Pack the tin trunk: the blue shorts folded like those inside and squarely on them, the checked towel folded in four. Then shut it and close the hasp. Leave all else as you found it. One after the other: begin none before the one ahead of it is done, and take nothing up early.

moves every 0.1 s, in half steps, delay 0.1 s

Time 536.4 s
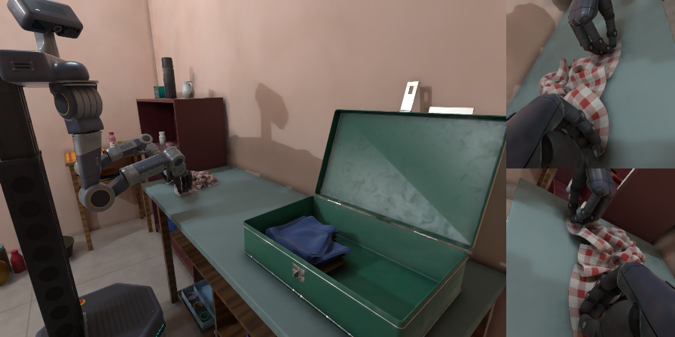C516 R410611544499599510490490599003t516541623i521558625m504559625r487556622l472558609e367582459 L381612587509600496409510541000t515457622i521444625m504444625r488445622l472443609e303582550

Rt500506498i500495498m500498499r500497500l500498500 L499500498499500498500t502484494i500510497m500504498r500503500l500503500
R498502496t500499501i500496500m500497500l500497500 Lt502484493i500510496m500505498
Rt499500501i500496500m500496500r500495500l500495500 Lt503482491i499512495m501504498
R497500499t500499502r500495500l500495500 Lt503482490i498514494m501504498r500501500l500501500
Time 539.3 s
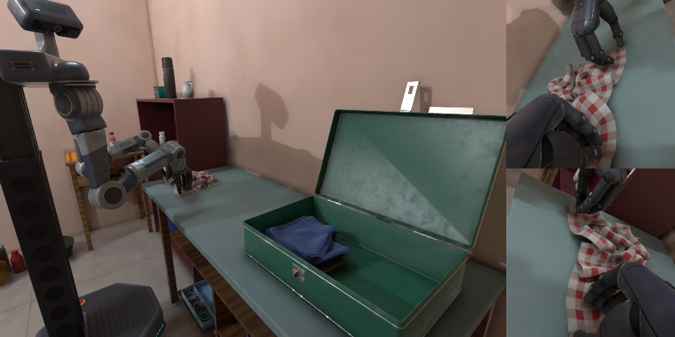C516 R411610544500600500490500599037t515521624i521573625m504573625r487574622l472575609e377580456 L381607587510599496409511541000t515456624i521446625m504448625r487450622l473447609e304582551

Li499502499m500500499r500499500l500499500
R498498501500502500500 L502498499501498502500t501502500i499500500m500498500r500497500l500497500
R498498501500504500500t500498500i500502500m500502500r500502500l500502500 L504498498502496504500t500507501i500496500m500494500r500493500l500495500
L504498498502496504500t500512501i500492500m500490500r500488500l500494500
R498500501500502500500t500498500 L502498499502498504500t500508500i500495500m500494500r500493500l500494500
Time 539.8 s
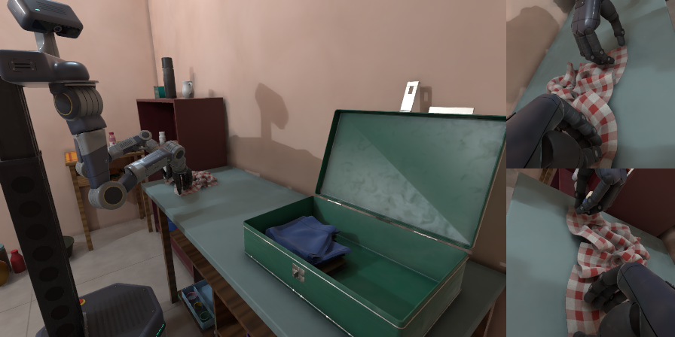C516 R410609545500600500492500600040t515520624i521575625m504574625r487575622l472577609e377581457 L381607587508600497408508539006t515463624i521442625m504442625r487442622l473442609e305582551

R498500501500504500500 L502498499502498504500t500511500i500491500m500491500r500492500l500492500
R498500501500504500500 L504500498502496504500t500505500i500496500m500496500r500496500l500493500
R498498501500504500500 L504502498502496504500t500509500i500491500m500491500r500491500l501491500
L504502498502496504500t500505500i500495500m500496500r500495500l500493500
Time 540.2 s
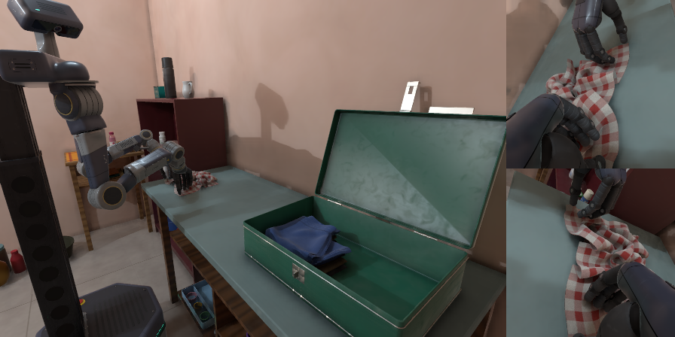C516 R410610545500600500494500600041t515519624i521575625m504575625r487576622l472577609e376581457 L382607587505600498407506537021t515471624i521435625m504435625r487435622l473434609e305582551

R498500501500502500500 L504504498502496504500t500509500i500491500m500491500r500491500l500490500
R498500501500504500500 L502506499502498504500
R498500501500504500500 L502506499502498504500l500495500
R498498501500504500500 L504506498502496504500
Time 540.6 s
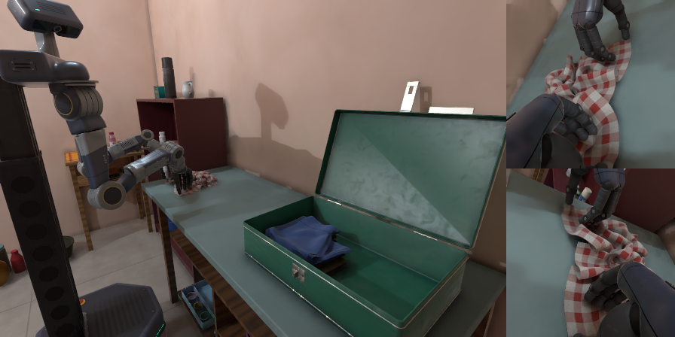C516 R410610545500600500497500600041t515519624i521575625m504575625r487576622l472577609e376581457 L383608587502600499406502535040t514481624i521425625m504425625r487425622l473423609e306582552

L504508498502496504500
R498502501502502499500 L501508497
R500508500 L499510498
R499510498 L497514499
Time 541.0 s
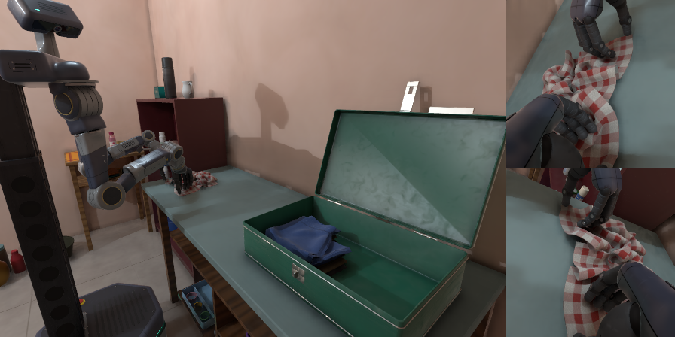C516 R410610546500600500499500600041t515519624i521575625m504575625r487576622l472577609e374581457 L384610587500600500406500533041t514481624i521425625m504425625r487425622l473422609e305582552

R497510499 L497512499
R497508499 L499508498
L499506498501498502500
Lt501500500
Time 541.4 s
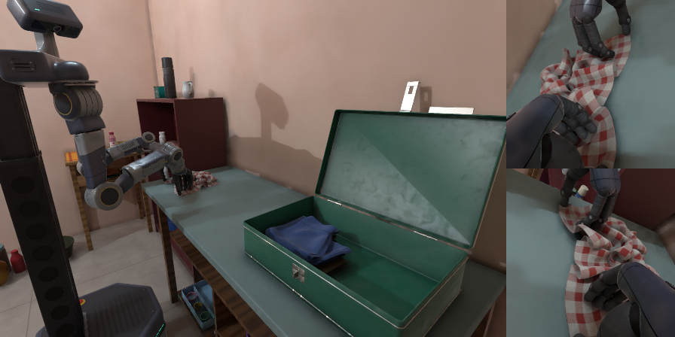C516 R410611546500600500499500600041t514519624i521575625m504575625r487576622l472577609e374581458 L384611587501600500406501533041t514481624i521425625m504425625r487425622l473422609e305582551

L498506501m501500501
Rt501499500 Lt501500500
Li500499500
Rt502499500
Rm500501500
Rt501500500r500497500l500498500 Lr500502500l500502500
Rt501506500i500497500m500499500r500494500l500494500 Lt501494499i500502500m500502499r500506500l500506500
Rt501513498i500493499m500497499 Lt501489498i500505499m500503499
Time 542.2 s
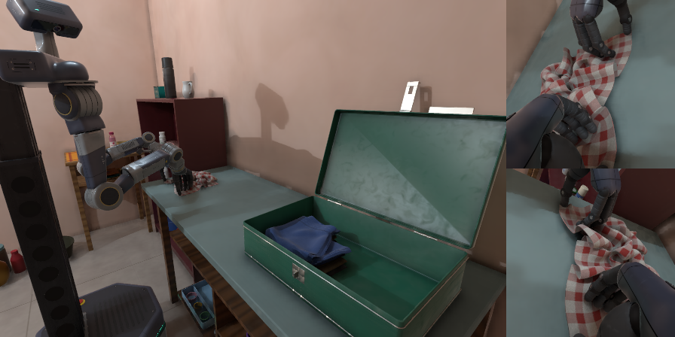C516 R410611546500600501499499600042t514519624i521575625m504575625r487574622l472576609e374581457 L384611587501600500405501533041t515481624i521425625m504425625r487426622l473424609e305582551

Rt502518497i500490498m500495499 Lt501486497i500507499m500504499
Rt502519496i500490498m500494499r500497500l500498500 Lt501487497i500508499m500504499r500502500l500502500
Rm500495500r500496500l500497500 Lt501489498i500509499m500504500r500502500l500502500
Rt500502500i500496500r500495500l500496500 Lt500495499m500504500r500503500l500503500
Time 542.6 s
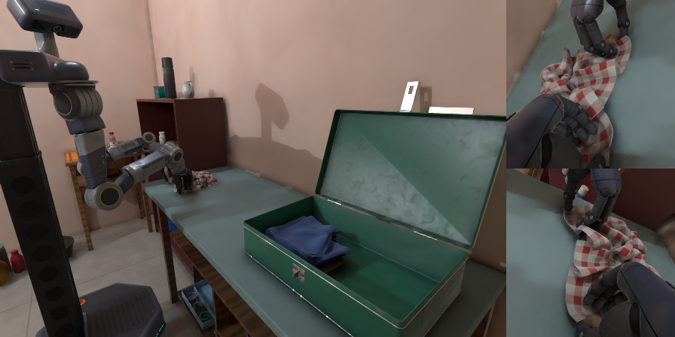C516 R410612546500600501499499600016t516537621i521566624m504569624r487569622l472571609e373581458 L384611587501600500405501533021t516466621i521430624m505430624r487431622l473429609e305582551

Rt499495502i500499501r500496500l500496500 Lt499501501i500504500r500503500l500504500
Rt499493503m500498501r500497500l500496500 Lt499505502r500504500l500504500
Rr500498500 Lt499505502i500501500
Rt500495501i500502500m500500501r500501500l501500500 Lt499505502m500500501r501500500l500499500
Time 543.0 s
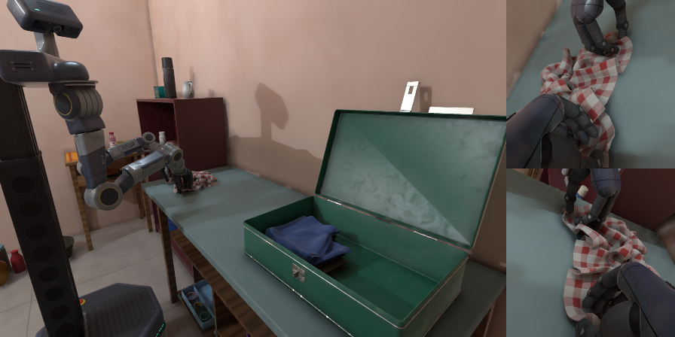C516 R410611546500600501499499600017t515534623i521564624m504567625r487564622l472566609e373581458 L384611587501600500405501533018t516466622i521433624m505433624r487435622l472433609e305582551

Rt500492501i500504500m500502500r500504500l500505500 Lt500507502i500499501m499498501r500496500l500496500
Rt500491502i500505501m500503501r500507500l500507500 Lt500509502i500497501m499497501r500494500l500494500
Rt499491502i500504501 Lt500509501
R499504498498500501500t499491502i500504501m500503501 L497506499t500508501
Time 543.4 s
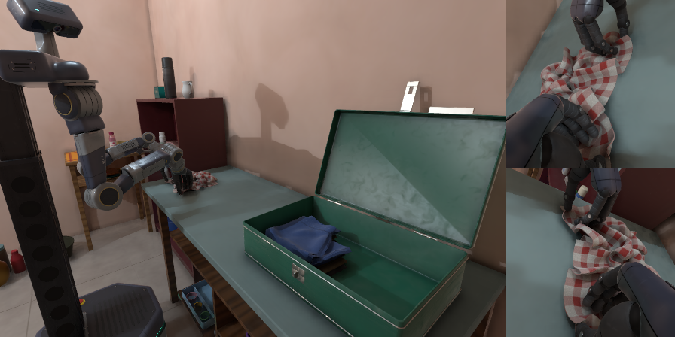C516 R410611546500600501499499600024t515529624i521568625m504568625r487570622l472571609e373581458 L384611587500600500405500533025t515472624i521432625m504431625r487430622l472428610e305582551

R499506498t500491502 Lt500508501i500497501
Rt500491501i501503501m500503501 Lt500507501
Rt500492501i501501501m500501501r500498500l500499500 Lt500503501i500498501r500503500l500503500
Lt500496500i500501500m500501500r500506500l500506500
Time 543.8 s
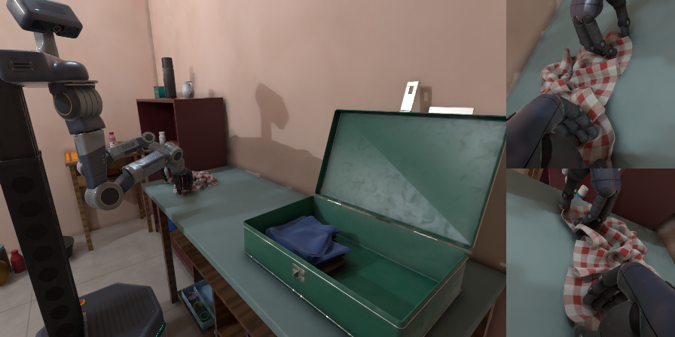C516 R410611546500600500499500600030t515525624i521570626m504570625r487570622l472572609e374581457 L384611587500600500405500533028t515475624i521432625m504431625r487431622l472428610e305582551

Ri500499500m500499500 Lt501491498i500503499m500503499
Li500503499r500504500l500504500
Rt500500501i500498500m500497500r500498500l500498500 Lt501492498i500504499
Rt500507499i500495499m500498499r500494500l500493500 Lt501491498i500506499m501503500
